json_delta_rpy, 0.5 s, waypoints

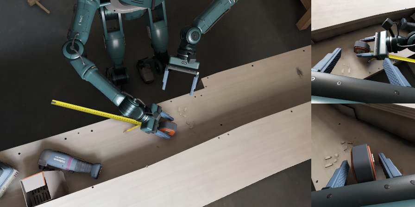R 677 -111 36, 45 69 -57, 84 -54 0, 68. L 583 -59 180, 67 -39 -64, -53 -84 -5, 97. Camera 998 -440 1241, -33 24 -91, 35 93 12

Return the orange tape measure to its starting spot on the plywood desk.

{"right": {"position": {"x": -0.4, "y": 0.1, "z": 0.4}, "rotation": {"roll": -0.3, "pitch": 0.3, "yaw": 0.3}, "grip": 0.53}, "left": {"position": {"x": 0.7, "y": 0.1, "z": -0.8}, "rotation": {"roll": 0.0, "pitch": -0.2, "yaw": 0.4}}}
